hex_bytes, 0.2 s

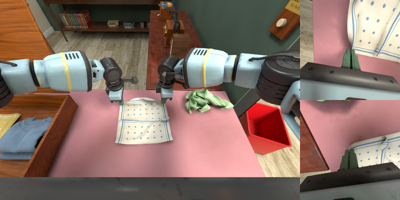R 70 498 387, -1 100 3, 3 3 -100, 2. L -145 497 375, 1 100 4, 3 4 -100, 2. Base. Head 0 52. Camera 536, 0 79 62, 100 0 0

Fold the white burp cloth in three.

8069237028B08047FDFF580291A70A8A2806801FFF800800800800800
